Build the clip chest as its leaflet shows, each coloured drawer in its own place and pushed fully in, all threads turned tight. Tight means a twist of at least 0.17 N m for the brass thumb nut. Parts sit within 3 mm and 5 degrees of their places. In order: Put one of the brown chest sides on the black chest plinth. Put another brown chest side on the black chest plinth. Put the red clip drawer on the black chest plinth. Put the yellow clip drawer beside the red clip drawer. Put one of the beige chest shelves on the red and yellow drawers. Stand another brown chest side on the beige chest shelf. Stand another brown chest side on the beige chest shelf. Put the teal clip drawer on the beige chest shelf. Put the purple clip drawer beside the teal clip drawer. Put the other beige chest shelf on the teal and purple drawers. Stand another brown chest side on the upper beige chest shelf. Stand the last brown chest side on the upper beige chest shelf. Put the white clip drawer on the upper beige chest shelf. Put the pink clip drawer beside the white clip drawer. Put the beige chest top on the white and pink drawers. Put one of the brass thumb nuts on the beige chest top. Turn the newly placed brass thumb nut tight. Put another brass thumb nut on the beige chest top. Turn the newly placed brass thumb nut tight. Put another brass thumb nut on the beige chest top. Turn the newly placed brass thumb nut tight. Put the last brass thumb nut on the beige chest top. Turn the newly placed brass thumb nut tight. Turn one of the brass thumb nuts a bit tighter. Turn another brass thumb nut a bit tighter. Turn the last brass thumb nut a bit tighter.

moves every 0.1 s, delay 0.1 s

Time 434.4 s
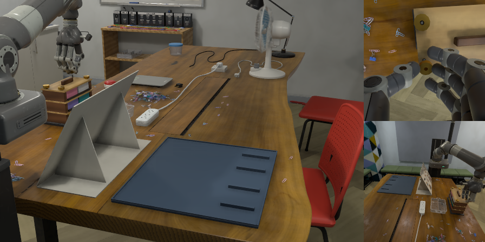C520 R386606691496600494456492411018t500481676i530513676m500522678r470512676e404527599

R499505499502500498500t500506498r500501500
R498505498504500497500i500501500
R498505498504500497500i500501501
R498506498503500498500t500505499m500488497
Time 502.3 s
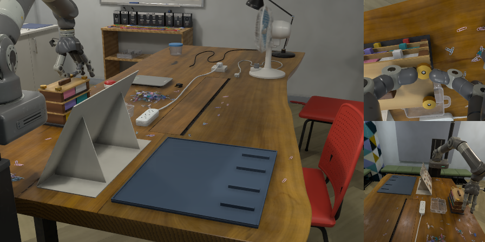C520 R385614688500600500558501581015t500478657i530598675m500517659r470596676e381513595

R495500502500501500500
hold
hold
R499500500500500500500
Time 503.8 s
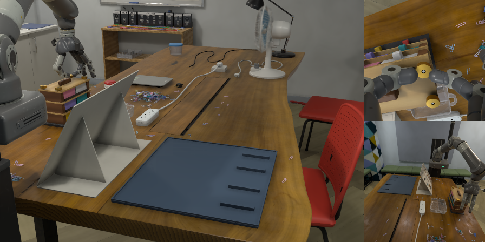C520 R384614688500600500561500580017t500477657i530595676m500518660r470595676e380513595

R496500502t500497500m500502500
Rt500496500m500503499
R497500501t500492501i500514492m500508500r500514493
R499500500i500520489m500509500r500520489
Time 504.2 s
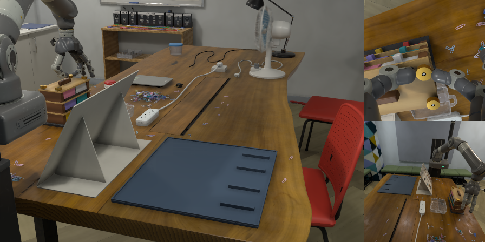C520 R383614689500600500561500579026t500473657i530597675m500522659r470597675e380513596

Rt500497501i500522486m500508500r500517490
Ri500517488m500502500r500516489
Ri500511491r500512491
Rt500501500m500498500
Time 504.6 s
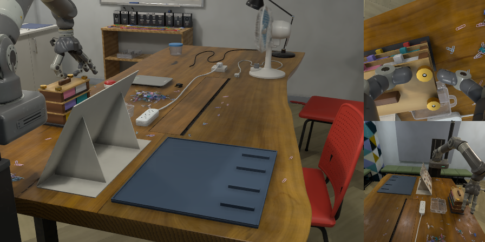C520 R383614689500600500561500580035t500470658i530621660m500528660r470619662e380513596

Rr500506495
R500499500
R500498500i500501499
R500494500i500501499
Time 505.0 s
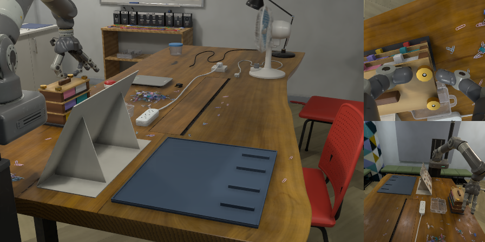C520 R383614689500600500561500579034t500470658i530624658m500527660r470624657e380513595

R500488500
R502482499500499500500
R507480497500497500500
R523486491500490500500
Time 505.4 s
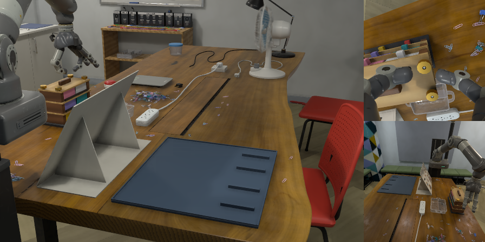C520 R384607688500600500559500581033t500470658i530624657m500527660r470625657e381509594

R537495486500484500500
R537505486500484500500
R526512490500488500500
R512516495499494500500
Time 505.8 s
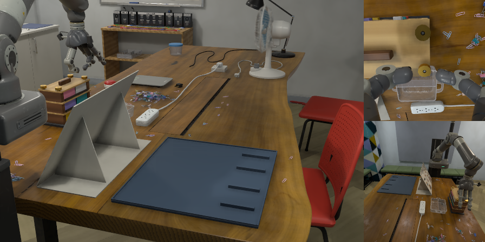C520 R399608683500600501540500592033t500470658i530624657m500527660r470625657e389505591

R503516498
R501513500
R500509500
R500504500
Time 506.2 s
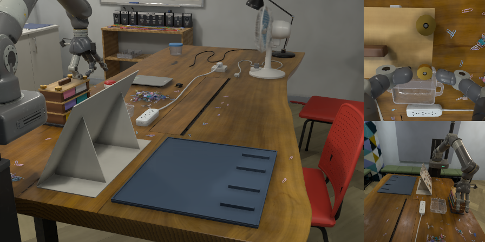C520 R400614683500600500538500592033t500470658i530624657m500527660r470625657e389507592

R500501500
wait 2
Rt500505500m500496500
hold
Rm500496500
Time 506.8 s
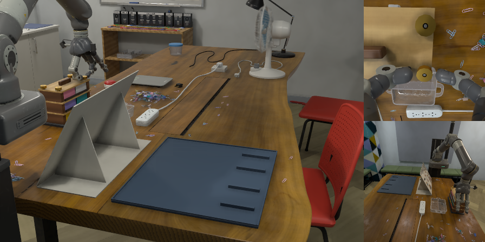C520 R400614683500600500538500592030t500472658i530624657m500526660r470625657e389507592

Rt500503500m500496501
Rt500503500m500496501
Rm500495500
Rt500503500m500500499
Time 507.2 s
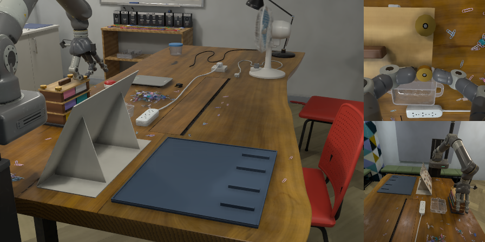C520 R400614683500600500538500592023t500476658i530624657m500522661r470625657e389507592

Rt500501498i500499501m500495497r500499501
Rt500507496i500495505m500486493r500495505
Rt500512492i500493506m500477487r500493506
R500500500500504500500t500514492i500493506m500475486r500493506
R500499499500511500500t500514493i500492506r500490507
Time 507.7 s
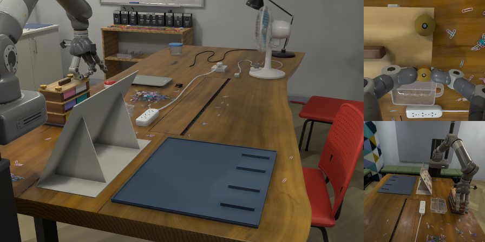C520 R400614683500600500541500591017t500478656i530618662m500519659r470617664e389508592

R500499499500521500500t500514493i500492506m500476487r500493505
R499499499500530500500i500492506r500495504
R499499499501537500500i500492505
R499500499501541500500i500492505r500501499
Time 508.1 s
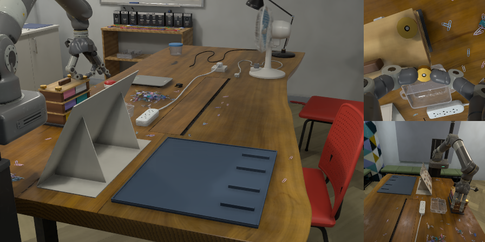C520 R400614683500600500575500566016t500479657i530610669m500518659r470608670e386507592

R500500499500544500500i500493504
R500500499500545500500i500493504r500499501
R499500500500545499500i500494503r500496502
R499500500500545499500
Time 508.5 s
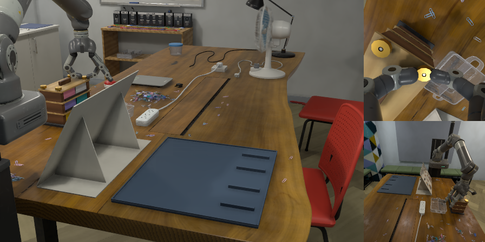C520 R400614683500600500600500504016t500479657i530601673m500518659r470607671e381508593

R499500500500545500500i500496502r500498501
R499500500500545500500i500496502r500496502
R499500500500545499500
R500500500500545499500
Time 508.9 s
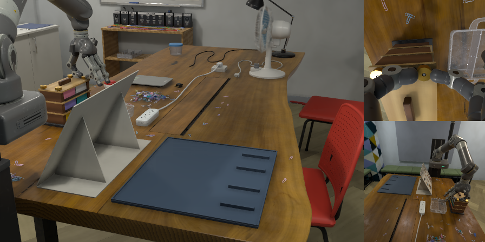C520 R400614682500600500580500439016t500479657i530597676m500519659r470602673e375510594

R500500501500539500500i500498501r500497502
R500500501500527500500
R503500502500515499500
R504500502500506499500r500500499
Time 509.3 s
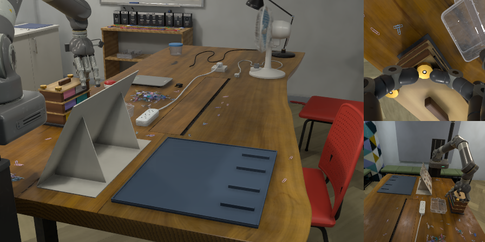C520 R398614682500600500547500412015t500479656i530596676m500518659r470600675e371511594

hold
hold
R501500500500500500500t500512494r500496501
hold
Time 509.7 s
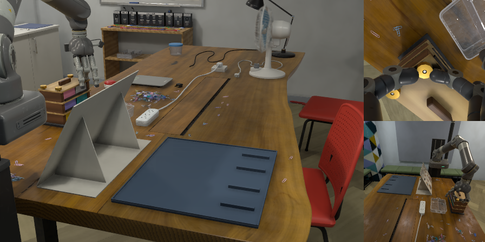C520 R398614682500600500546500411015t500480656i530595676m500518659r470600674e371511594

hold
hold
R500500500
hold
hold
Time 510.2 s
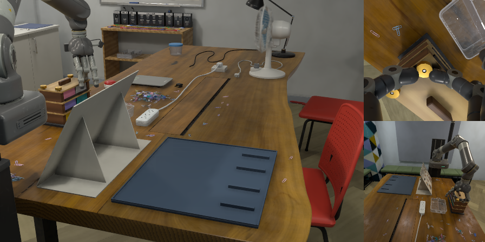C520 R398614682500600500546500411014t500479657i530595676m500517659r470595675e371510593

hold
R500500500
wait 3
Rt500510495m500482490r500499501
R502500502t500504498m500492496
R505499504t500499500m500500501r500501500
Rt500498500m500501500r500500499
Rt500496500m500501500
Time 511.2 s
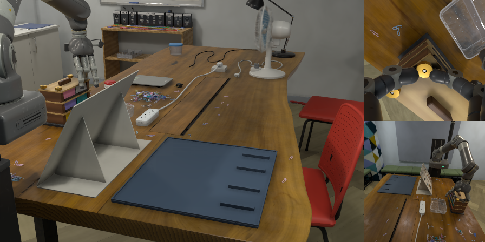C520 R398614682500600500546500411017t500479657i530595676m500520660r470595676e371511594

Rt500495500m500502499
R503501501t500491502i500513493m500507499r500512494
Rt500493501i500520488m500508499r500521489
R500500500t500496501i500522486r500519489
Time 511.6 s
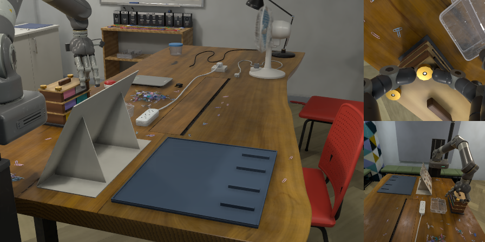C520 R399614683500600500546500411025t500474657i530597676m500523660r470596674e372511594

Rt500499500i500515489m500502500r500518488
Ri500511491
Ri500507494r500508494
R500499500i500505496r500504496
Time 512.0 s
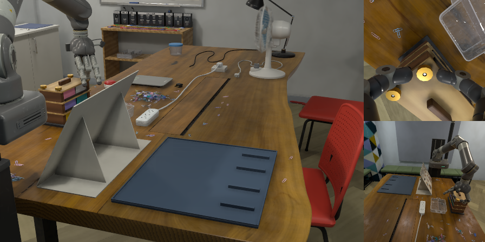C520 R399614683500600500546500411034t500470658i530620660m500528660r470621660e372511594

Ri500503498
R500498500r500502498
R500495500
R500490499
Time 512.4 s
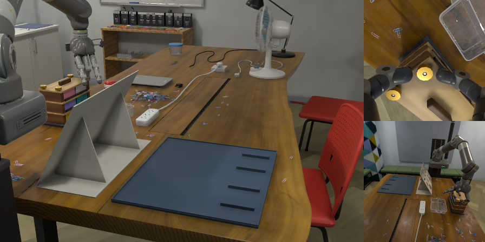C520 R399613683500600500546500411034t500470658i530625657m500528660r470624657e372511594

R500484499500499500500
R499481497500497500500
R494485484500484500500
R488492468500468500500
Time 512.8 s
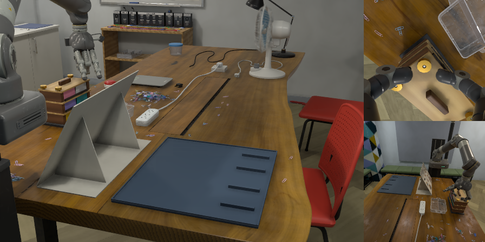C520 R399607682500600500548500412034t500470658i530625657m500528660r470625657e371508592

R485496458500459500500
R484498455499456500500
R483500455499456500500
R483500455499456500500
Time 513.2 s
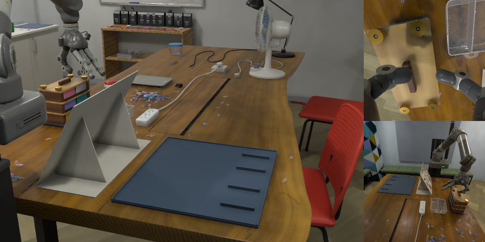C520 R392605663500600501592500461034t500470658i530625657m500528660r470625657e371488576

R483499455499456500500
R485500457499457500500
R488506467499467500500
R492513479499479500500
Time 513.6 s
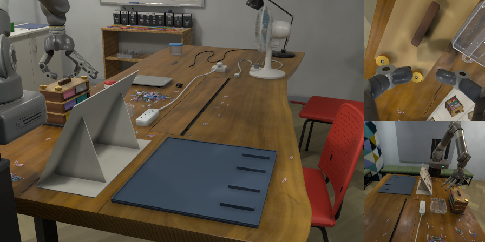C520 R385606644500600501597500526034t500470658i530625657m500528660r470625657e374477565

R496517491499490500500
R500516497
R501512499
R500508500
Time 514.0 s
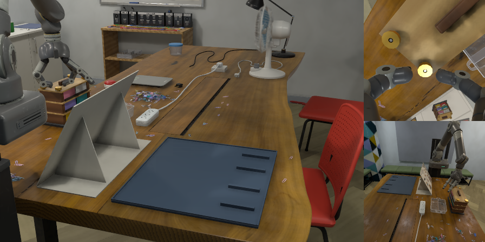C520 R383612640500600500592500539034t500470658i530625657m500528660r470625657e374478566

R500505500
hold
hold
hold
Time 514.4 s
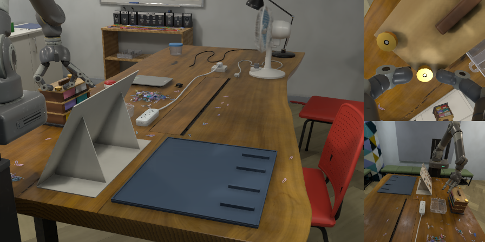C520 R384614640500600500592500538034t500470658i530625657m500528660r470625657e374479567

Rt500505500m500496500
hold
Rm500495500
Rt500503500m500496500
Rt500502500m500496500
